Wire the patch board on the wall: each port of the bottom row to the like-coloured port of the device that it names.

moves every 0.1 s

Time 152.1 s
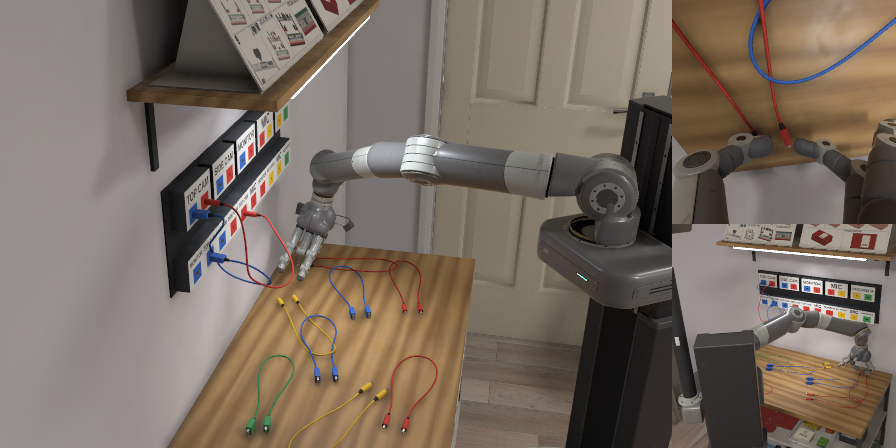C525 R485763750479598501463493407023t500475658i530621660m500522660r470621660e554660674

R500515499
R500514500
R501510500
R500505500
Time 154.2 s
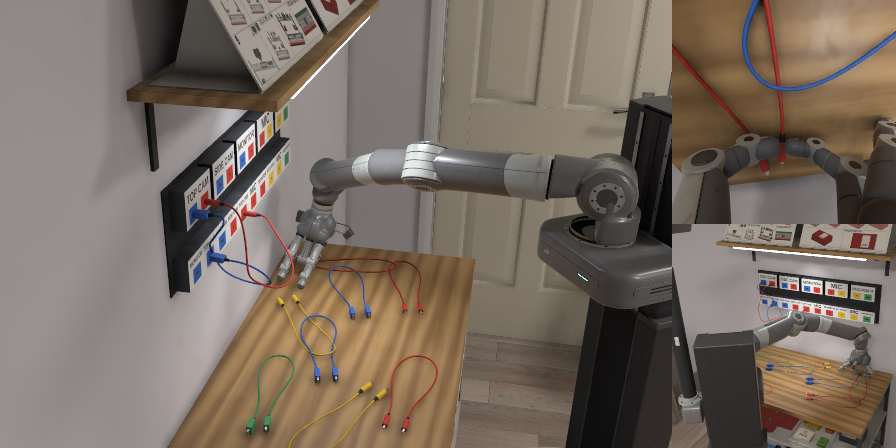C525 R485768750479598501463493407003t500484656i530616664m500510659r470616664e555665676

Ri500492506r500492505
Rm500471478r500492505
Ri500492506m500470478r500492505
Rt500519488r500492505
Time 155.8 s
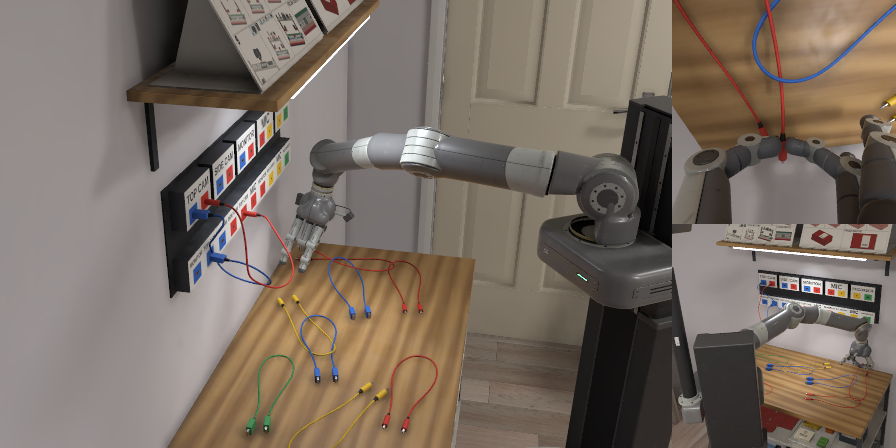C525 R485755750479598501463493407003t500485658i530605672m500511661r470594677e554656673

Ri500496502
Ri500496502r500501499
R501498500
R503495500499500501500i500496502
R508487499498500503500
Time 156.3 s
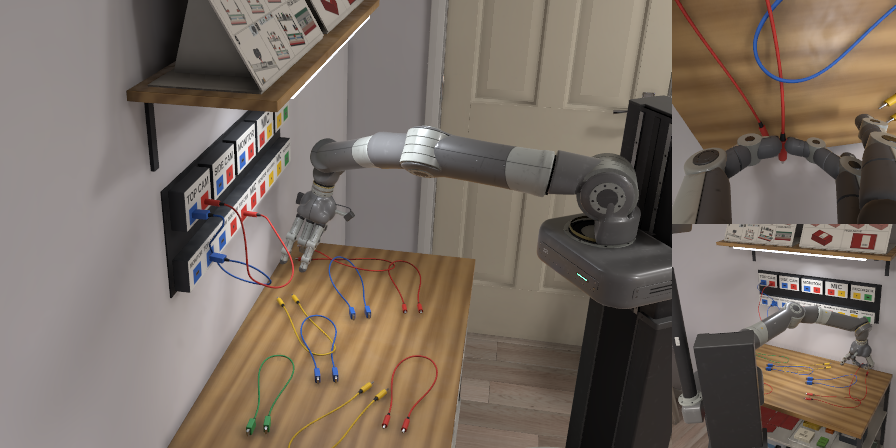C525 R485755750479598500463492407003t500485658i530600674m500511661r470594676e554654673

R516475498497500505500
R523464497495501507500t500510494i500498501m500483489e503461489
R528457496494501509500t500512493m500479487
R530454496493500509500t500514491m500476484
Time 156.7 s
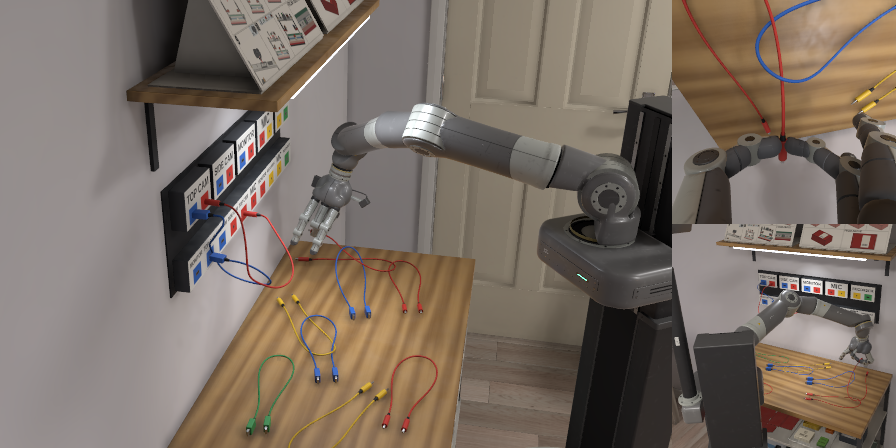C525 R494740748468595495463482409003t500485658i530598676m500511661r470594676e555638669

R531453496492500509500t500516490i500499500m500474481
R531454496492500509500t500518488m500471478
R530454496493500509500t500520487i500499500m500469476
R530453496493500509500i500498500
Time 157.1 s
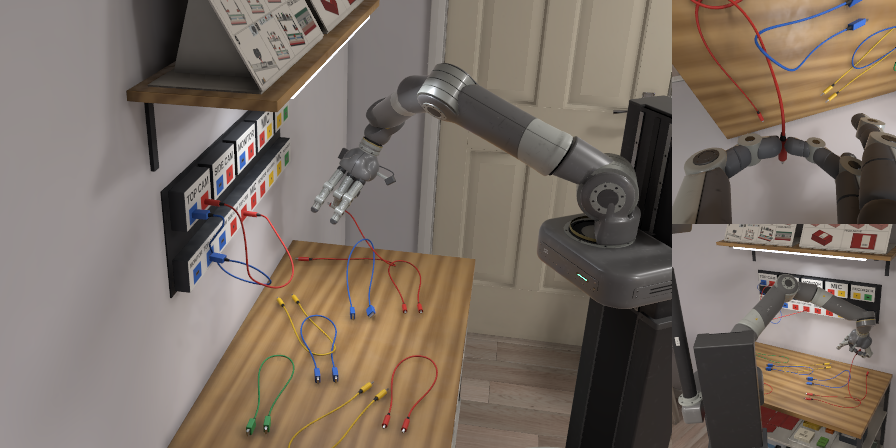C525 R507720746455588486467468411002t500485658i530596676m500511661r470594676e563618670

R529453496492499509500
R529453494492499509500
R528453492492500509500e528467505
R525452490492500509500e528469503
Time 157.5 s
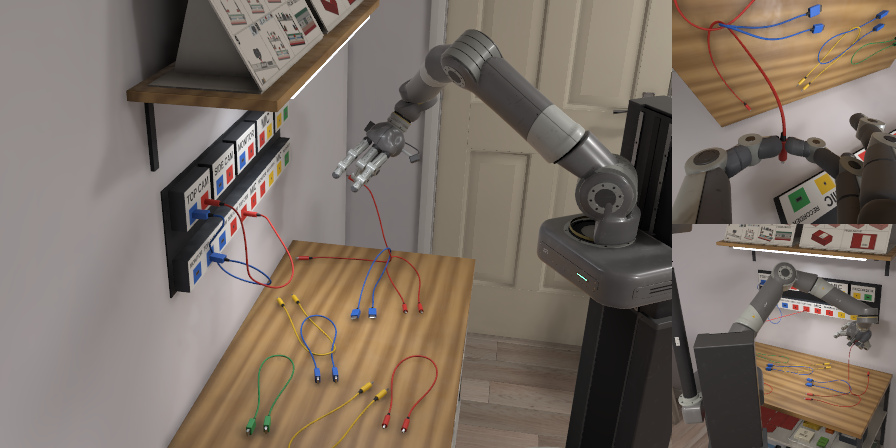C525 R519699743442578477472455415002t500485658i530594676m500511661r470594676e576601672

R523451488492499509500e530469501
R521450485492499509500
R520449483492499509500
R518448480492499509500
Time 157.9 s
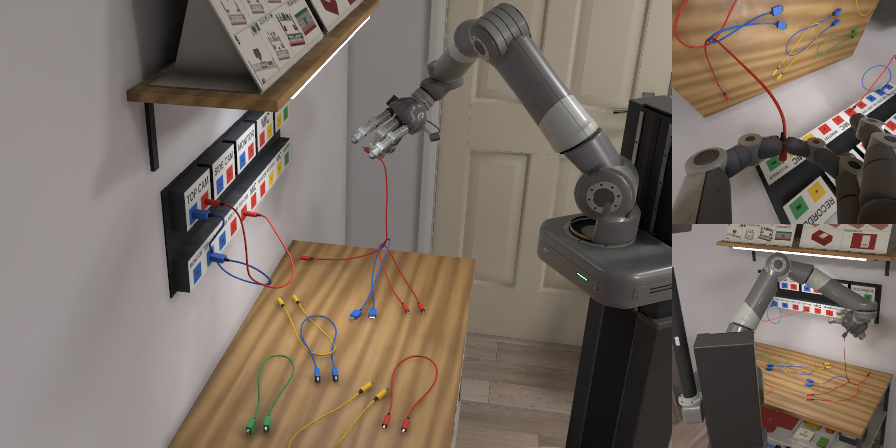C525 R528677736432566469480442421002t500485658i530594676m500511661r470594676e590587671

R517447479493499508500
R517447478493499508500
R517447478492499509500
R516448478492499509500
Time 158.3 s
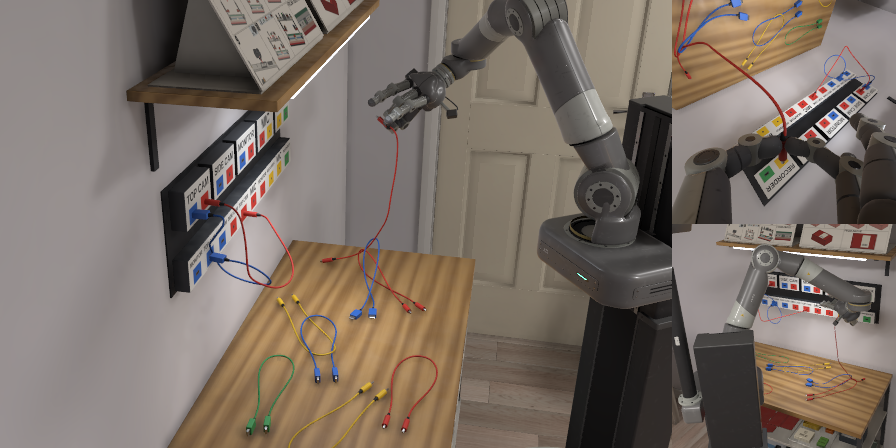C525 R535654726424553462489432427002t500485658i530594676m500511661r470594676e606576665

R516448479492499508500
R516448478492499508500
R517448478492498509500
R516448478493498509500
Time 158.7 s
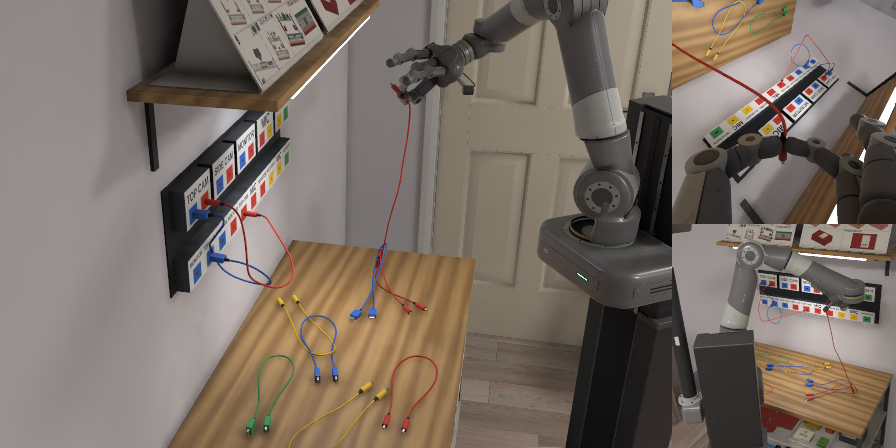C525 R542631717419539457498424435002t500485658i530594676m500511661r470594676e623568658

R516448478493499509500
R516449478492499508500
R515454480493498508500
R511462484494498507500
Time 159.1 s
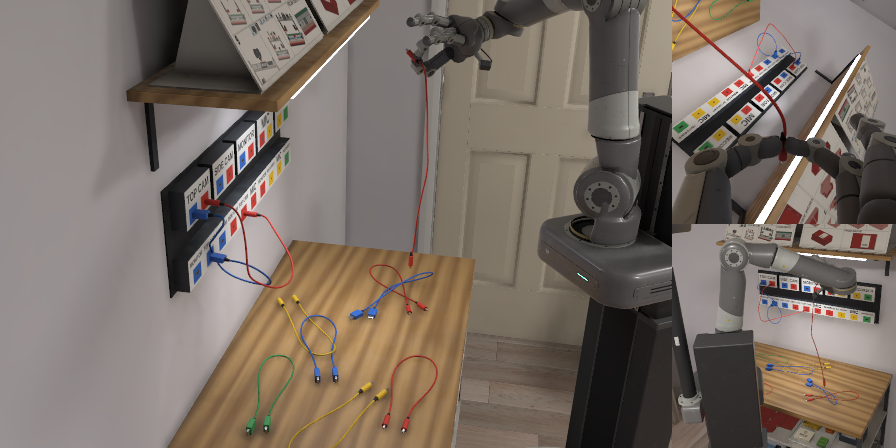C525 R549609707415524453509418443002t500485658i530594676m500511661r470594676e639565651

R506476490496499504500
R503489495498499502500
R501496498
hold
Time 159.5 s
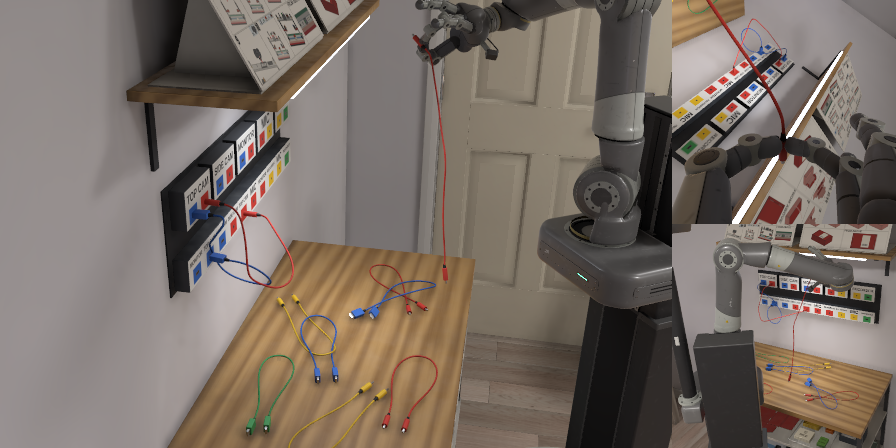C525 R551602704415519451512417446002t500485658i530594676m500511661r470594676e643564648

hold
hold
hold
hold
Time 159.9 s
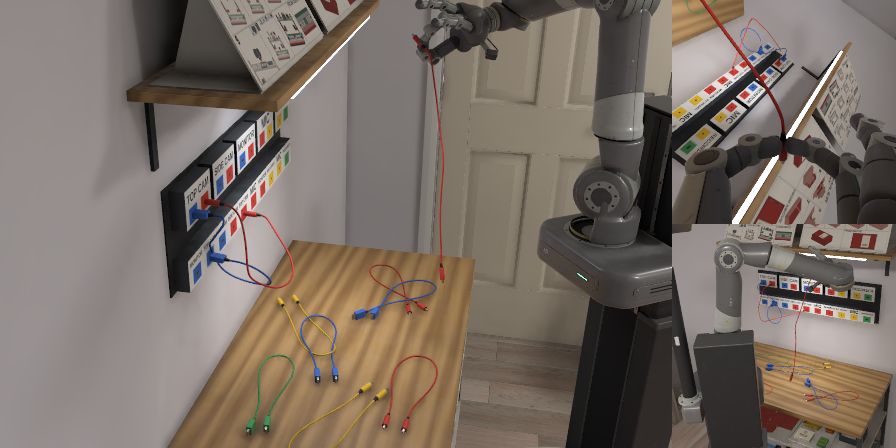C525 R551602704415519451513417446002t500485658i530594676m500511661r470594676e643564648

hold
hold
hold
hold
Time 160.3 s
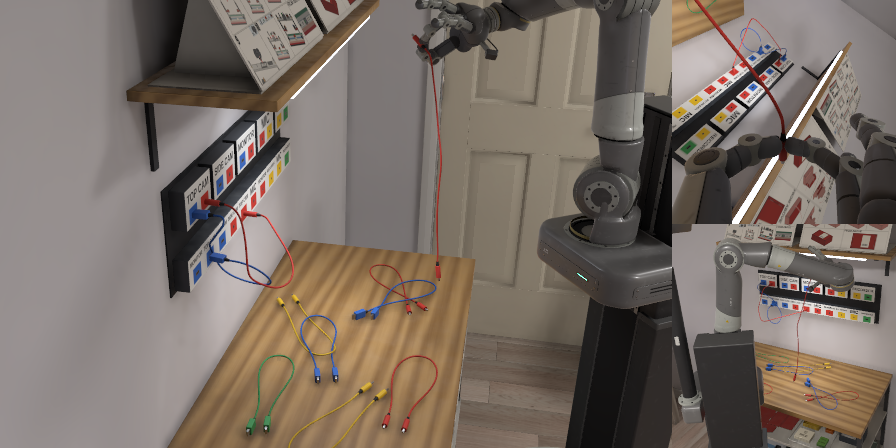C525 R551602704415519451513417446002t500485658i530594676m500511661r470594676e642564649

hold
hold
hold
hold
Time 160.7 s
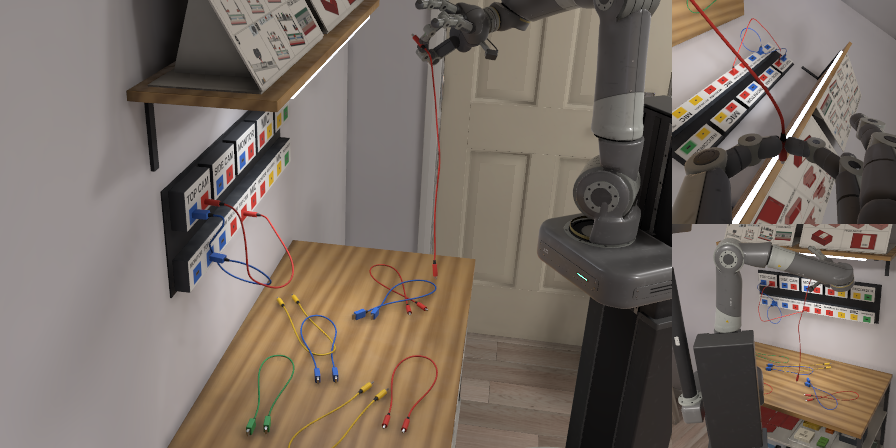C525 R551602704415519451513417446002t500485658i530594676m500511661r470594676e642564649

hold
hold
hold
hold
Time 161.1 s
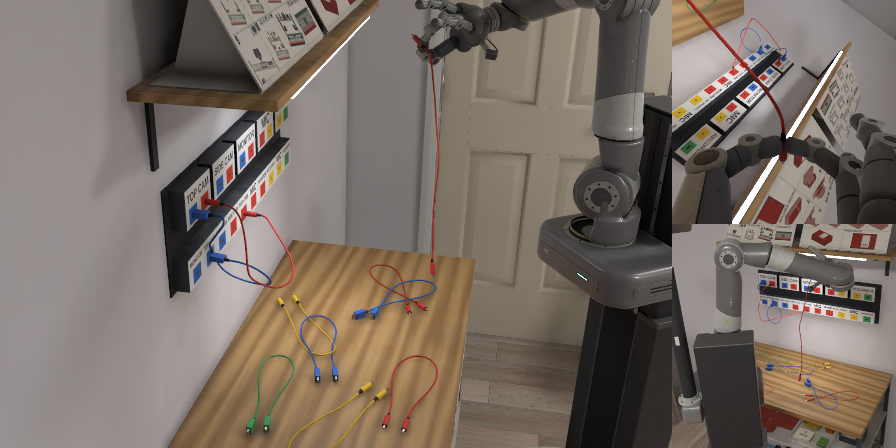C525 R551602704415519451513417446002t500485658i530594676m500511661r470594676e642564648

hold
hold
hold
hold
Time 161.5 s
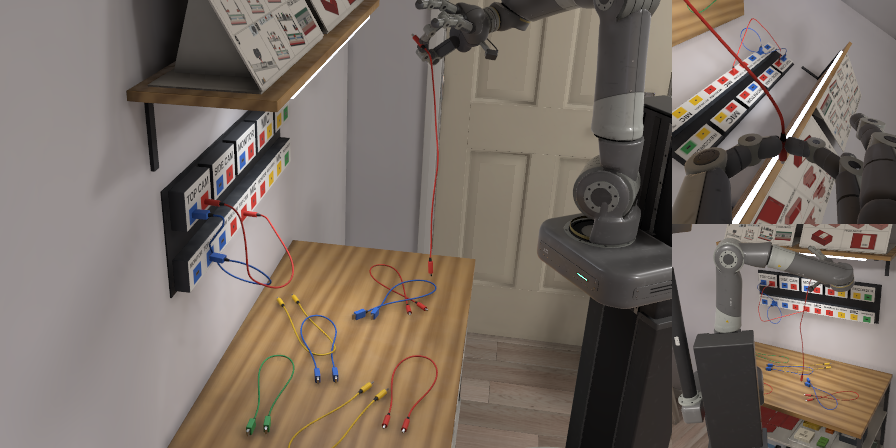C525 R551602704415519451513417446002t500485658i530594676m500511661r470594676e642564648

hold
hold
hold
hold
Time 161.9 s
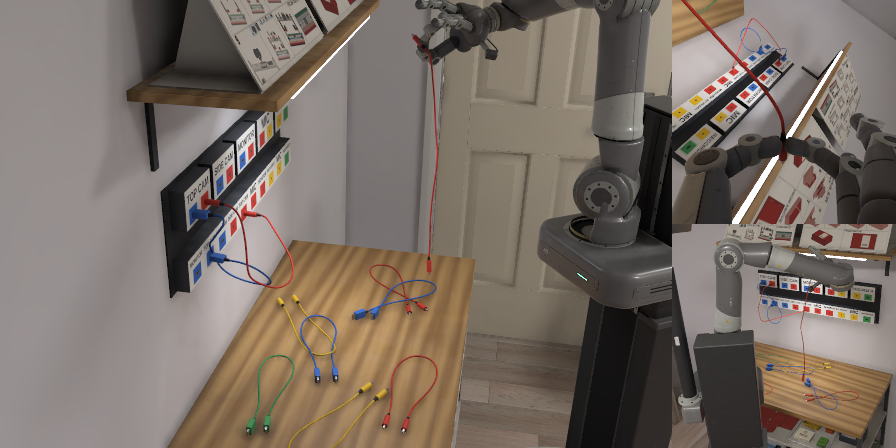C525 R551602704415519451513417446002t500485658i530594676m500511661r470594676e642564648

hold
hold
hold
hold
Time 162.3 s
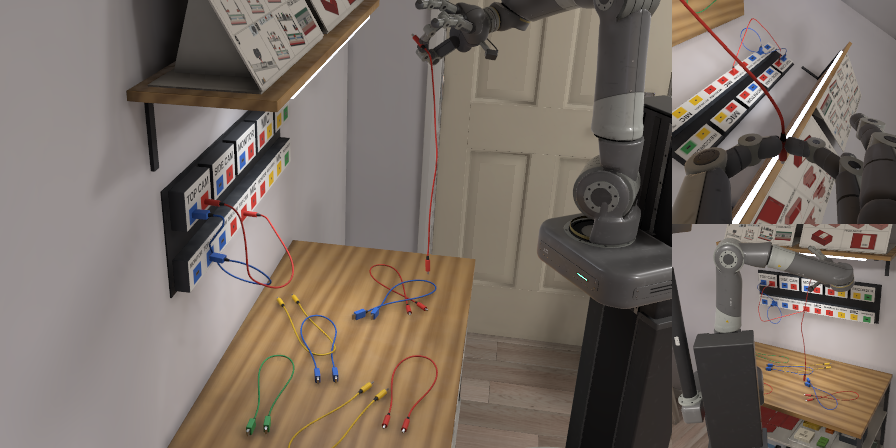C525 R551602704415519451513417446002t500485658i530594676m500511661r470594676e642564648

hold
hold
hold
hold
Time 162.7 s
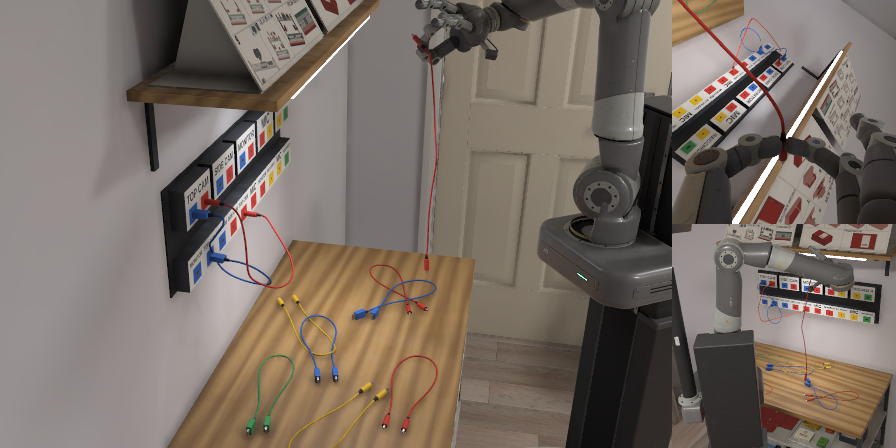C525 R551602704415519451513417446002t500485658i530594676m500511661r470594676e642564648

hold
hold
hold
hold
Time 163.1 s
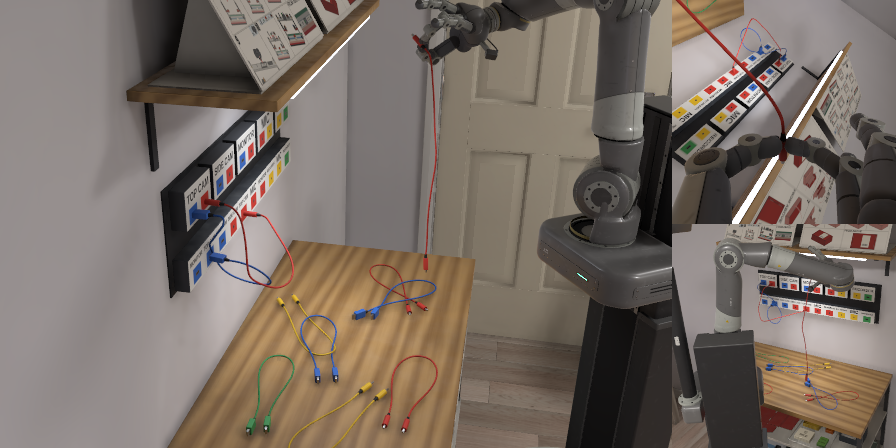C525 R551602704415519451513417446002t500485658i530594676m500511661r470594676e642564648

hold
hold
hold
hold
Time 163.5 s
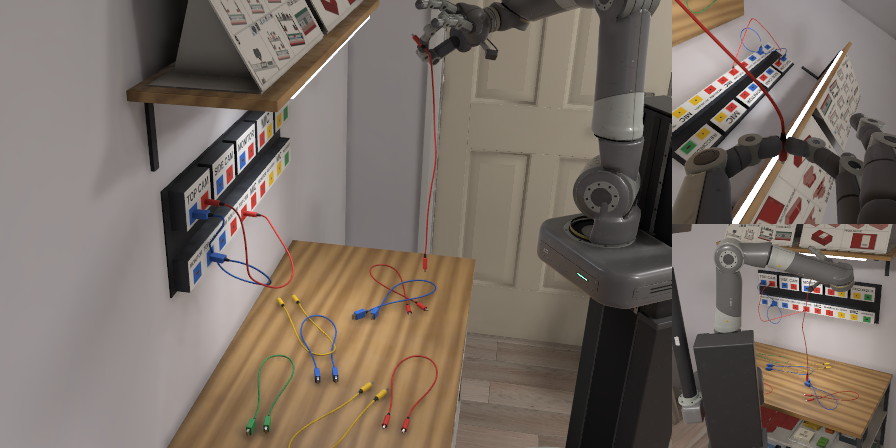C525 R551602704415519451513417446002t500485658i530594676m500511661r470594676e642564648

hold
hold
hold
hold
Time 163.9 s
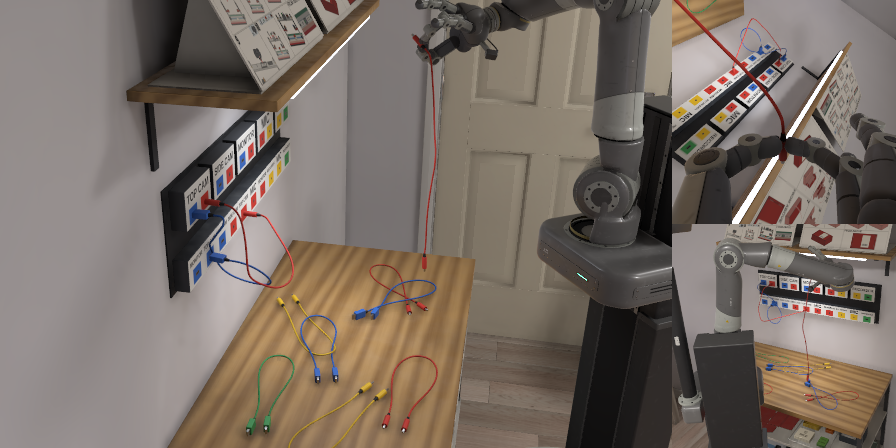C525 R551602704415519451513417446002t500485658i530594676m500511661r470594676e642564648

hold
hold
R498502497
R495505491499499500500
